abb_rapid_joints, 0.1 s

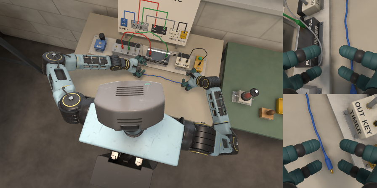R joints -1 42 -15 110 57 -66 40, 453 -212 82, 32 43 -84, 92 -37 16, 25, tips 19 -20 109, 19 21 109, -19 20 109, -19 -20 109. L joints 65 50 -106 104 64 -10 50, 465 52 90, 35 -70 -63, -87 1 -49, 23, tips 19 20 109, 19 -20 109, -19 -20 109, -19 20 109. Torso joints 806. Base. Camera 1 -36 1136, 27 6 -96, 24 -97 0
T_ROB_R: MoveAbsJ [-0.9,42.3,-14.8,110.1,57.0,-66.0,40.3], vmax, fine, tool0;
T_ROB_R: g_MoveTo 24.7;
T_ROB_R: Set_thumb [18.6,-20.4,109.3];
T_ROB_R: Set_index [18.6,20.5,109.1];
T_ROB_R: Set_middle [-18.6,19.6,109.4];
T_ROB_R: Set_ring [-18.6,-19.6,109.1];
T_ROB_L: MoveAbsJ [65.5,49.9,-106.0,104.0,64.0,-10.4,49.7], vmax, fine, tool0;
T_ROB_L: g_MoveTo 23.0;
T_ROB_L: Set_thumb [18.6,19.6,109.3];
T_ROB_L: Set_index [18.6,-19.5,108.9];
T_ROB_L: Set_middle [-18.6,-20.2,109.4];
T_ROB_L: Set_ring [-18.6,20.3,109.2];
Set_torso [805.7];
Set_base [0.0,0.0,0.0];

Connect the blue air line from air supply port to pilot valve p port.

T_ROB_R: MoveAbsJ [7.4,42.8,-21.7,107.7,53.2,-75.6,39.7], vmax, fine, tool0;
T_ROB_R: g_MoveTo 24.3;
T_ROB_R: Set_thumb [18.6,-19.6,108.7];
T_ROB_R: Set_index [18.6,20.6,109.0];
T_ROB_R: Set_ring [-18.6,-19.4,109.0];
T_ROB_L: MoveAbsJ [63.3,48.5,-98.7,106.3,56.3,-30.6,57.8], vmax, fine, tool0;
T_ROB_L: g_MoveTo 23.2;
T_ROB_L: Set_thumb [18.6,19.6,109.2];
T_ROB_L: Set_index [18.6,-19.9,108.8];
T_ROB_L: Set_middle [-18.6,-20.2,109.3];
T_ROB_L: Set_ring [-18.6,20.0,109.0];
Set_torso [804.7];
Set_base [0.0,-0.1,0.0];
